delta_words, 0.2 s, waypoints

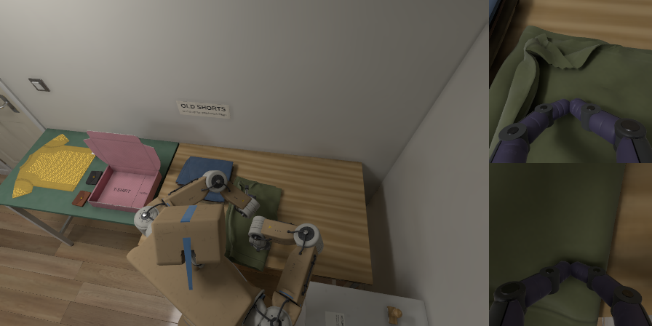R 17 1311 464, 4 99 16, 97 0 -26, 0, tips 0 -7 145, 0 6 146. L -46 1311 753, 2 72 70, 100 0 -4, 0, tips 0 6 145, 0 -7 146. Base. Camera 2144, -4 80 60, 100 5 0

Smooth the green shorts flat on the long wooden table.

R right 1 down 5 away 1 tipaway 0 open 1t500519490i500474484 L left 1 down 6 away 2 tipaway 0t500498499i500503499 B500500500
